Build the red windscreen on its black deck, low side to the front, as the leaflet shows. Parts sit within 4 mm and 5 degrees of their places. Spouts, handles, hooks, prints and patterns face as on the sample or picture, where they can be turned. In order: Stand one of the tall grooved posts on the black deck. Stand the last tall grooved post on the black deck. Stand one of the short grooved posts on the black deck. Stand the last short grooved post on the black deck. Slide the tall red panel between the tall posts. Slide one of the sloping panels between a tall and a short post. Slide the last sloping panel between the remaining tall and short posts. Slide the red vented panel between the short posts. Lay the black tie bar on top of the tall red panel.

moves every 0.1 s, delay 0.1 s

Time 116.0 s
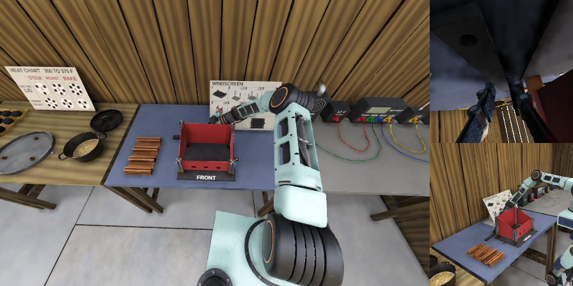C554 R470675395418557495505499400025e552573341 E511554

hold
hold
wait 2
R500495500
R500487500
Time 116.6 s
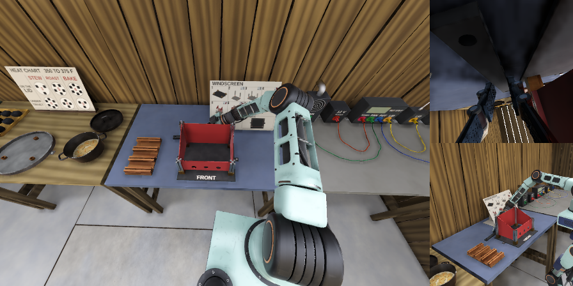C554 R470675395418557495506499400024e552572341 E511554

R500474500e498477496
R502463499
R503455497500500500500
R504449496
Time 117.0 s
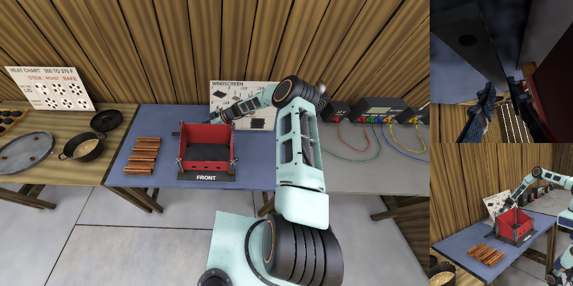C554 R471663394418557496505499400024e552560338 E511554

R505446496
R505448495500500500500
R507450493500501500500
R510451490499501501500
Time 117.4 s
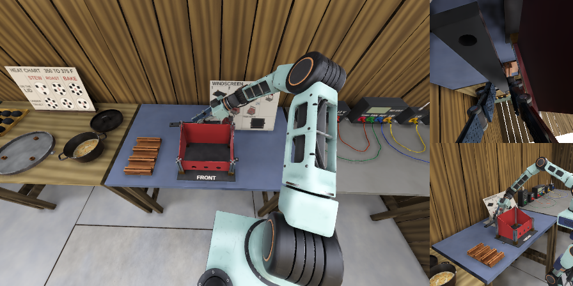C554 R473641392418558497504500400024e554542330 E511554

R516454486499502501500e506463474
R521461481500502501500
R525469477500503501500
R525480476500503500500
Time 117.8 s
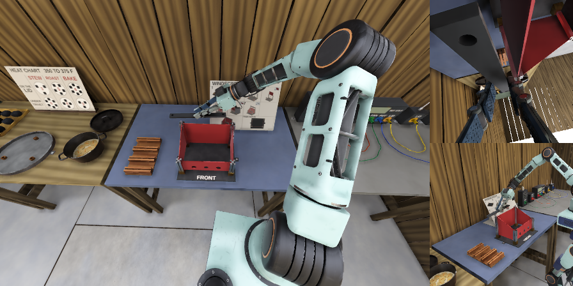C554 R481622385418557500500500400024e558527317 E511554

R521493480500502500500
R515504485499501500500
R508509492
R504508497
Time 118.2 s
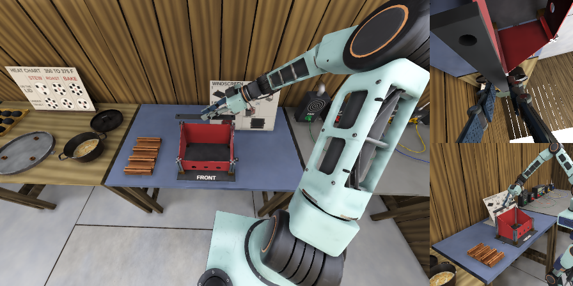C554 R488619378418557503496500400024e561522311 E511554

R501505499500500500500
hold
hold
hold
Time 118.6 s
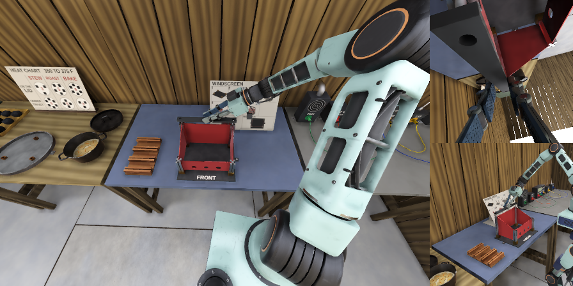C554 R489622377418557503496499400024e562523312 E511554

R500501501
R500503501501500500500
R500506500
R500507500
R501509500
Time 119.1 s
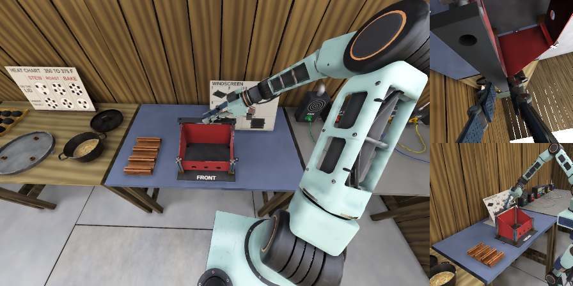C554 R489624377418557503496500400024e563524312 E511554

R501509500
R500507499
R500505500
R500503500
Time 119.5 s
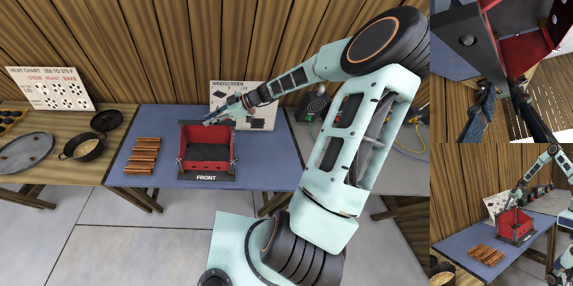C554 R489628377418557503496500400024e564526314 E511554

hold
hold
R500501500500500500519
hold
hold
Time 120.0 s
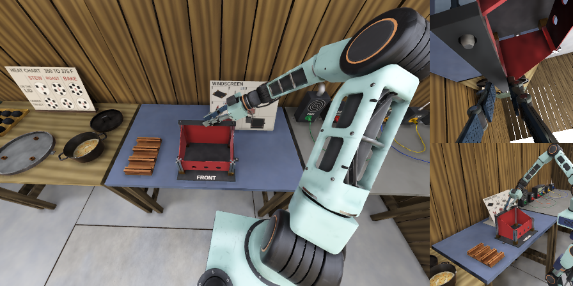C554 R489628377418557503496500400026e564527315 E511554

hold
hold
hold
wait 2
R500495500
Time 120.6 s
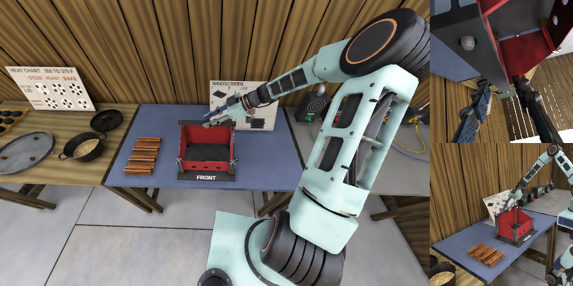C554 R489628377418557503496500400044e564527315 E511554

R501488500
R504478499
R509470499
R517464499
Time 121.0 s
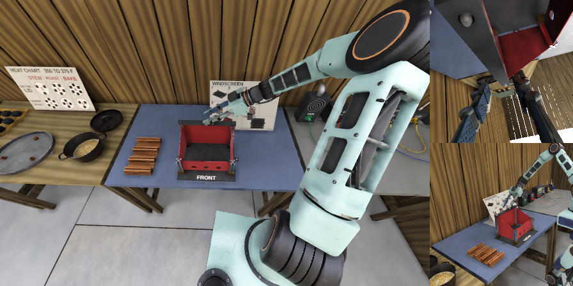C554 R490621377418557503496500400044e563524312 E511554

R523462499
R524465499
R521470499e497488485
R516479500
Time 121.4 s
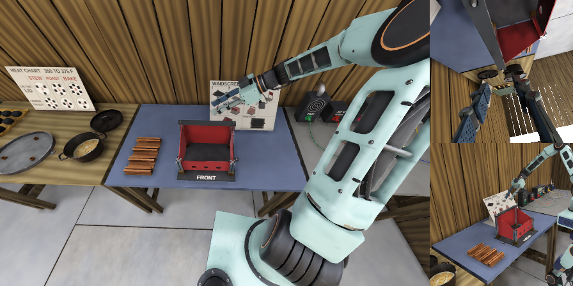C554 R500606377418557504496500400044e562516303 E511554

R509487500
R504495500
hold
R500500500
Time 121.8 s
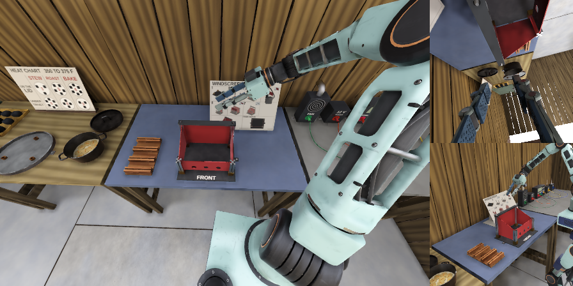C554 R503601377418557503496500400044e562514300 E511554

hold
hold
hold
hold
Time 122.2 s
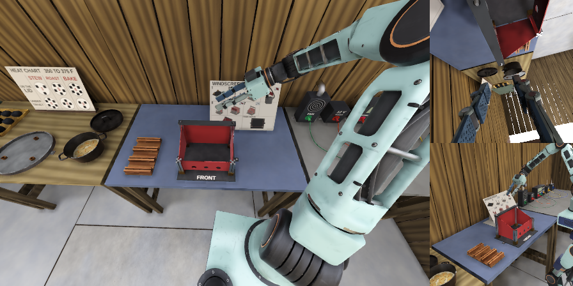C554 R503601377418557503496500400044e562514300 E511554

hold
hold
hold
hold
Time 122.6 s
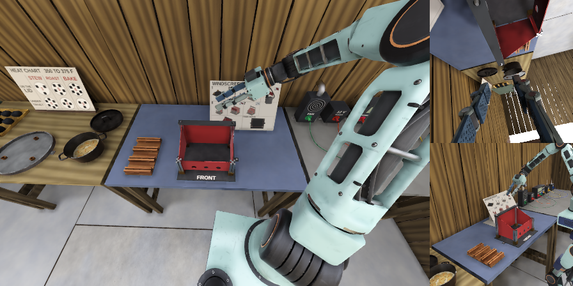C554 R503601377418557503496500400044e562514300 E511554

done
